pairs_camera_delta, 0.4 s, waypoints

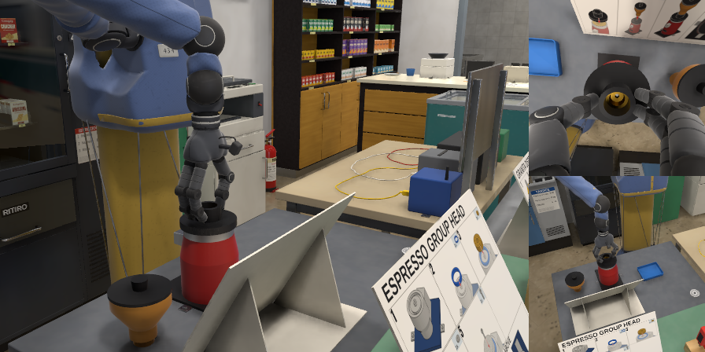R -123 68 1131, -1 96 28, -54 23 -81, 57, tips 0 -41 176, 15 38 178, -15 38 178. Base. Camera 588, 0 -96 -28

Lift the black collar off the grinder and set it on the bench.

position x=+0 y=+1 z=-1 rotation rx=-0.5 ry=+36.2 rz=+10.6 grip=+10 thumb thumb_x=+0 thumb_y=-4 thumb_z=+0 index index_x=+0 index_y=+5 index_z=+0 middle middle_x=+0 middle_y=+6 middle_z=+0 | base forward=+0 left=+0 turn_left=+0.0
